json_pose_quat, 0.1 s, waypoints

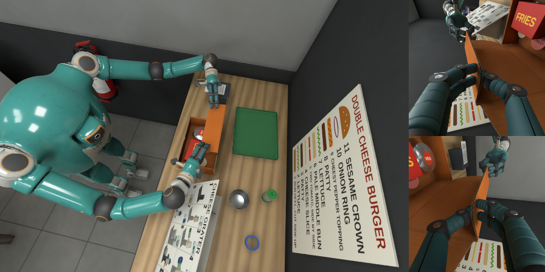R 630 10 246, 24 95 -20, -2 22 98, 0, tips 0 -9 145, 12 5 146, -12 6 146. L 626 215 246, 27 -94 -20, 2 21 -98, 0, tips 0 9 145, 12 -5 145, -12 -6 146. Base. Camera 679 -311 959, -8 46 -89, 98 21 3
{"right": {"position": [0.630, 0.010, 0.246], "rotation": [0.101, 0.067, 0.773, 0.622], "gripper": 0.000, "thumb": [0.000, -0.009, 0.145], "index": [0.012, 0.005, 0.146], "middle": [-0.012, 0.006, 0.146]}, "left": {"position": [0.626, 0.215, 0.246], "rotation": [0.113, -0.080, 0.771, -0.622], "gripper": 0.000, "thumb": [0.000, 0.009, 0.145], "index": [0.012, -0.005, 0.145], "middle": [-0.012, -0.006, 0.146]}, "base": [0.000, 0.000, 0.000]}

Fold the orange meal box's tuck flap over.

{"right": {"position": [0.634, 0.010, 0.226], "rotation": [0.234, -0.028, 0.783, 0.576], "thumb": [0.000, 0.014, 0.132], "index": [0.012, -0.011, 0.139], "middle": [-0.012, -0.011, 0.139]}, "left": {"position": [0.632, 0.215, 0.225], "rotation": [0.246, 0.013, 0.780, -0.575], "thumb": [0.000, -0.012, 0.133], "index": [0.012, 0.009, 0.138], "middle": [-0.012, 0.010, 0.139]}}
